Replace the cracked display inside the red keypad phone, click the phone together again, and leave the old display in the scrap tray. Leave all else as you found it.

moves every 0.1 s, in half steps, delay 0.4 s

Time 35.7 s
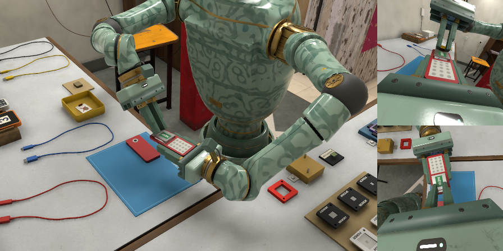C537 R486645436545578457435495424013e440621527 L489649434423501564564500577048e585605421

R500500500502500502500
hold
hold
hold
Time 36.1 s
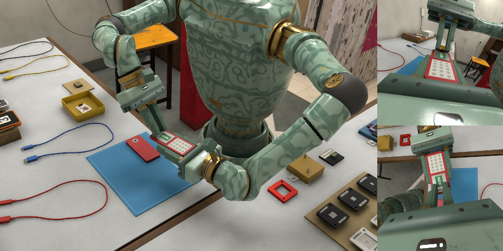C537 R486646436543583464435501424013e444617524 L489649433423501564564500577048e585605421

R502498502500500500540
R500498502500500500540
R500498502500500500540
R500498500500500500522
R502498500
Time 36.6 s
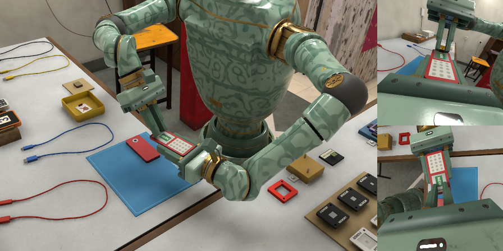C537 R486646436543583464436501424013e444617524 L489649433423501564564500577048e585605421

hold
R502490502
R500474502
R489472518498502500500
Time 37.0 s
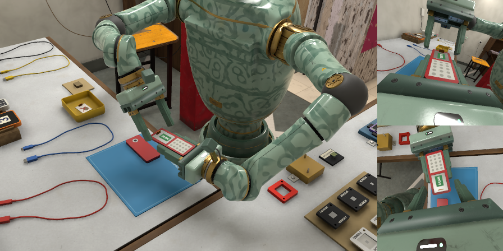C537 R486646436543583465436501424068e444617524 L489649433423501564564500577048e585605421

R470486544496508497500
R453502565494514497500e436534568
R444510578495516495500e432544582
R446514580495514495500
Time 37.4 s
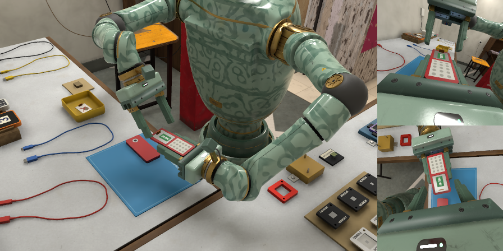C537 R486643436543583464436501424068e444616524 L489649433423501564564500577048e585605421

R444520580495514495500
R452534569495514495500
R465558553497512495500
R483578530499508496500
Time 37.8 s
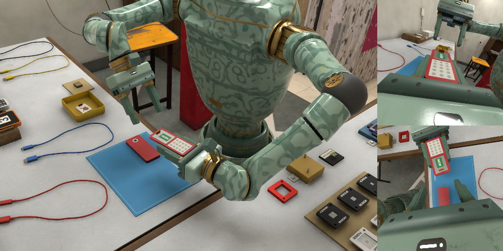C537 R476643449542580457429500430068e432620536 L489649433423501564564500577048e585605421

R497584508
R505574495
R507554493
R505532497
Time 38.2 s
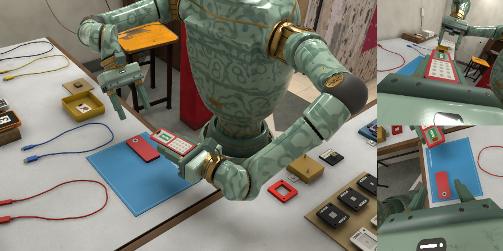C537 R467653462540577450422499437068e423630554 L489649433423501564564500577048e585605421

R502514500
hold
hold
hold
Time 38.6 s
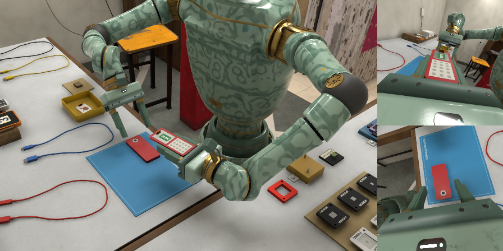C537 R468667461540577450422500437068e424638557 L489649433423501564564500577048e585605421

hold
R508508491
R515518480
R520524475
R518524479
R515524484
R512520488
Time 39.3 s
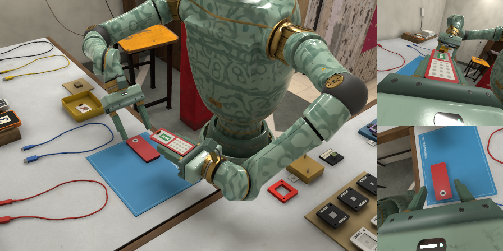C537 R468668461540577450422500437068e425639556 L489649433423501564564500577048e585605421

hold
R502502498
hold
hold
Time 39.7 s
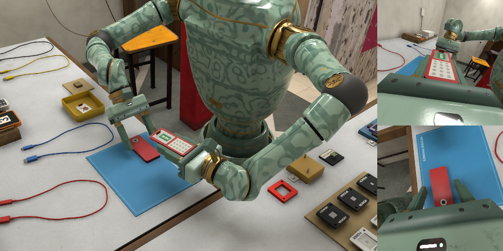C537 R472674456540577451422500437068e428642552 L489649433423501564564500577048e585605421

hold
R500498502500500500460
R500498502500500500460
R502498500500500500460
R502500500500500500490
